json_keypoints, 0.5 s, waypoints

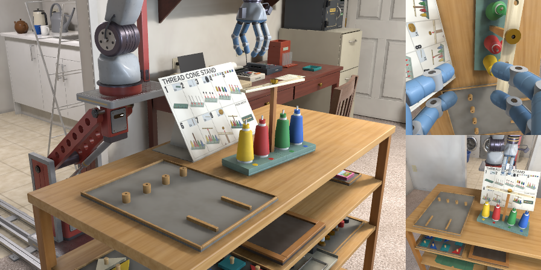R 718 110 361, 0 0 -100, 99 -12 0, 40, tips 18 -28 146, 18 28 146, -18 28 147, -18 -28 147. Base. Camera 1521 -1093 564, -61 73 -32, 77 64 0
{"arm": {"points": [718.2, 110.1, 480.6, 688.2, 113.4, 360.6, 747.9, 106.1, 360.6], "thumb": [18.1, -28.1, 146.1], "index": [18.4, 27.9, 146.3], "middle": [-18.4, 27.8, 146.5], "ring": [-18.4, -27.8, 146.6]}, "base": [0.0, 0.0, 0.000]}

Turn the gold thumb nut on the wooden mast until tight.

{"arm": {"points": [716.6, 110.0, 481.8, 686.3, 113.2, 361.9, 745.9, 105.9, 361.7], "thumb": [18.1, -28.6, 146.1], "index": [18.4, 28.6, 146.4], "middle": [-18.4, 28.2, 146.6], "ring": [-18.4, -27.9, 146.7]}, "base": [0.1, 0.0, 0.000]}
